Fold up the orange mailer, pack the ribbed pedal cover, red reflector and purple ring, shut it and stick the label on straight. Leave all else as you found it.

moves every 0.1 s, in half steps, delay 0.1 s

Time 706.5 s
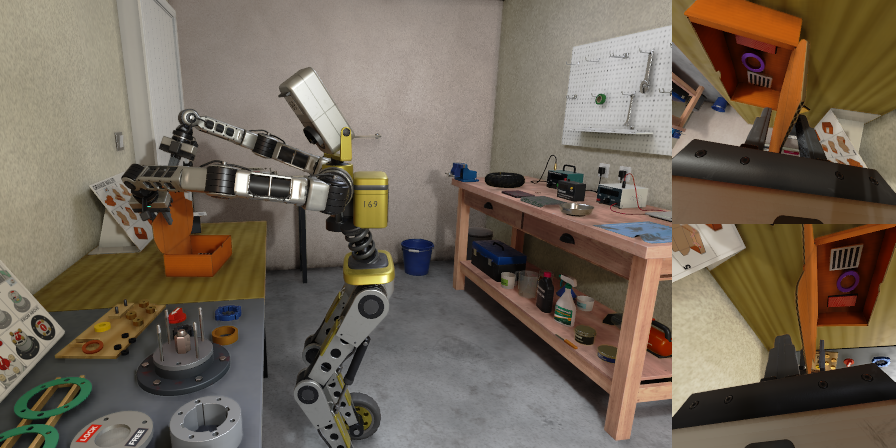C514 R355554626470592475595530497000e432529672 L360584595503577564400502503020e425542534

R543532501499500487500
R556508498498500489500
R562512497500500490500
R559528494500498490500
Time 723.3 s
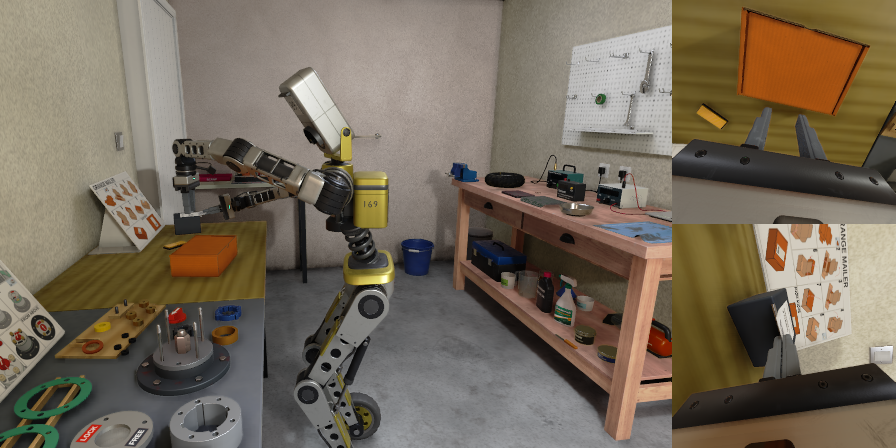C514 R347608738408518465484402494000e457577722 L373582620500600500497500400035e430529576

hold
hold
R511454505
R523412505
R536406487500502500500
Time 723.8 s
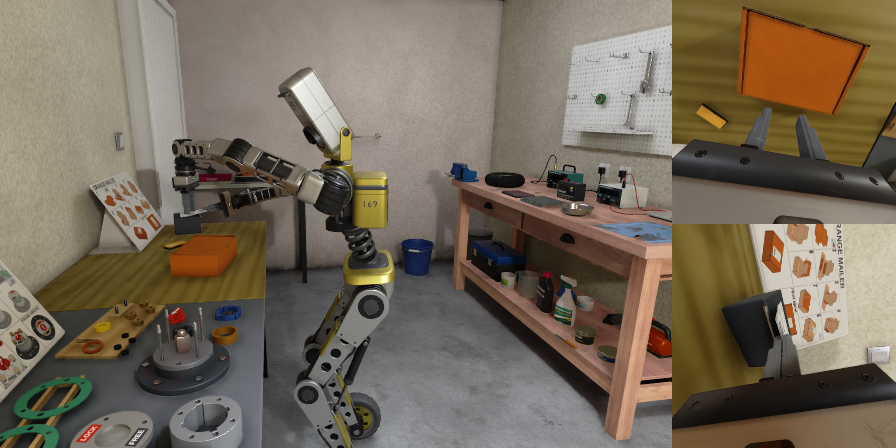C514 R348602738408518465483402494000e459575724 L373582620501600500497500400035e430529576

R538432459500504500500
R537458434500506500500
R540480412500508500500
R543496397500508500500
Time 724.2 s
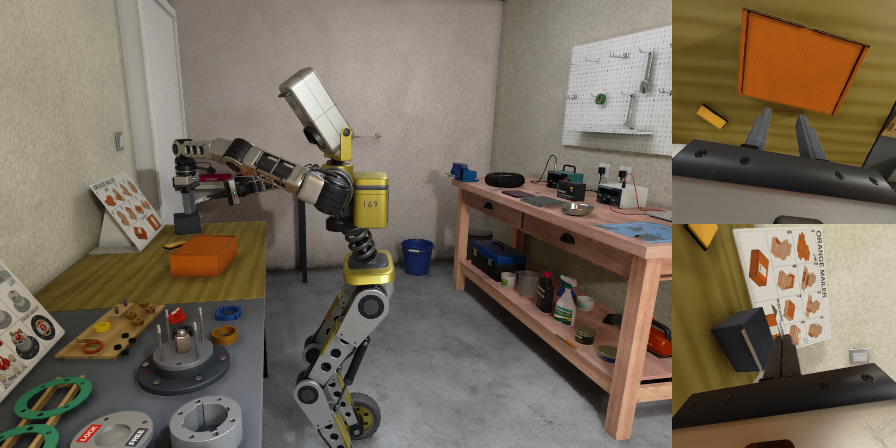C514 R357589728407518469483402494000e476566735 L373582620500600500497500400035e430529576

R542500393500508500500
R542502393500508498500
R542502391500508498500
R542500393500508500500e511522498
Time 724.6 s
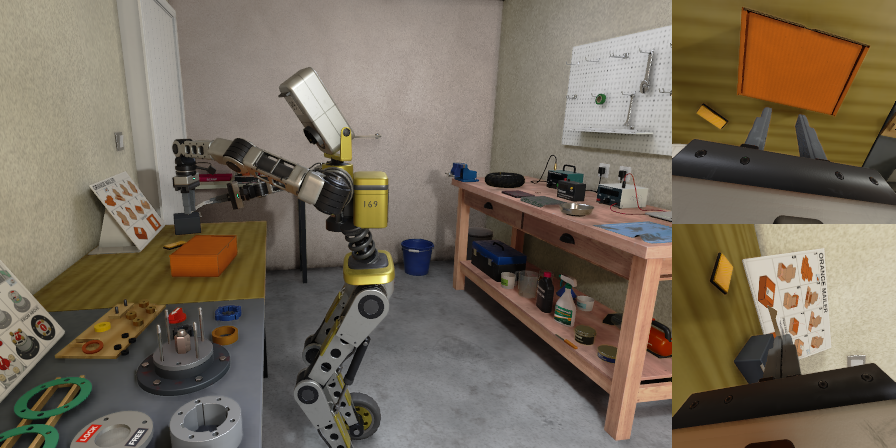C514 R366590706405519475481402495000e486565738 L373582620500600500497500400035e430529576

R542500394500510500500
R544502395500510500500
R542500394500510500500
R542502394500510500500
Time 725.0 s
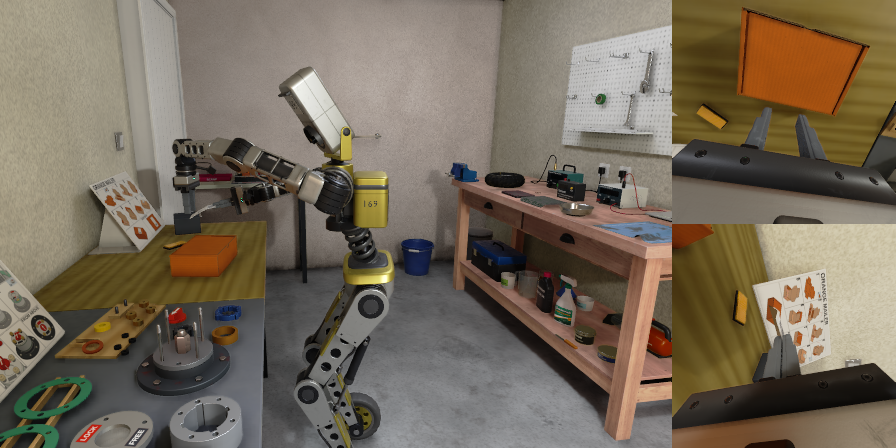C514 R376590683403519482481402497000e486570737 L373582620500600500497500400035e430529576

R542502394500510498500
R541502396500510498500
R541502396500510500500e432564448
R543504397500510500500
